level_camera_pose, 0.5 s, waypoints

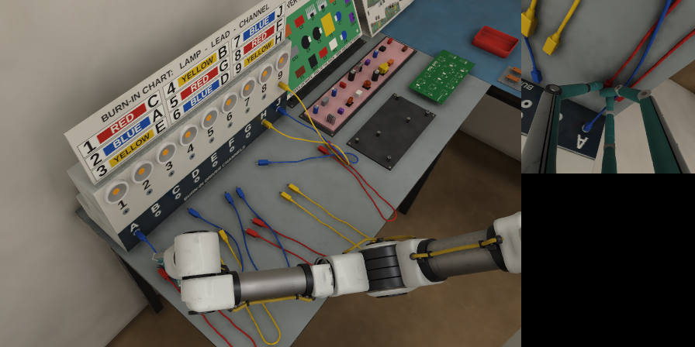R -204 942 396, -34 89 30, -66 0 -75, 8, tips 0 -16 199, -8 -6 194, -2 5 201. Base. Camera 957, 1 82 58, 100 -1 0
R449736349466589530434500425008t500500500i500500500m500500500 B500500500

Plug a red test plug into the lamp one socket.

R450737349449574545433499425000t500506499i504503503m508490495
